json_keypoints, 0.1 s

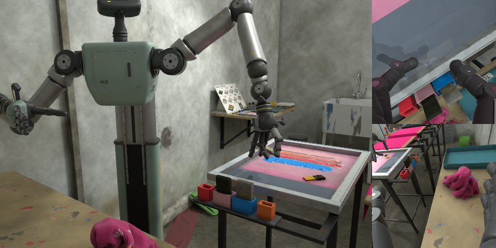R 492 -114 1159, 30 94 -17, 95 -32 -8, 126, tips 0 -75 145, 23 74 147, 0 74 147, -23 74 147. L 320 627 1006, 35 14 -92, 80 46 38, 41, tips 0 30 145, 23 -99 132, 0 -29 147, -23 -99 132. Base. Camera 1366 466 1327, -97 -13 -20, -13 99 -2
{"right": {"points": [455.7, -226.2, 1180.2, 422.5, -90.5, 1165.1, 560.7, -136.6, 1153.7], "thumb": [0.0, -75.3, 145.1], "index": [23.0, 73.6, 146.7], "middle": [0.0, 73.6, 146.7], "ring": [-23.0, 73.6, 146.7]}, "left": {"points": [277.4, 609.8, 1116.5, 344.2, 641.3, 1017.1, 295.0, 613.1, 993.9], "thumb": [0.0, 30.4, 144.8], "index": [23.0, -99.2, 132.2], "middle": [0.0, -28.7, 146.7], "ring": [-23.0, -99.1, 132.3]}, "base": [0.0, 0.0, 0.000]}

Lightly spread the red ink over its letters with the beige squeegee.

{"right": {"points": [455.7, -226.1, 1180.1, 422.5, -90.4, 1165.1, 560.6, -136.5, 1153.8]}, "left": {"points": [242.4, 609.6, 1116.0, 306.2, 648.1, 1017.0, 253.2, 627.2, 993.9], "thumb": [0.0, 30.3, 145.4], "index": [23.0, -102.8, 128.7], "middle": [0.0, -29.1, 146.8], "ring": [-23.0, -102.9, 128.4]}}
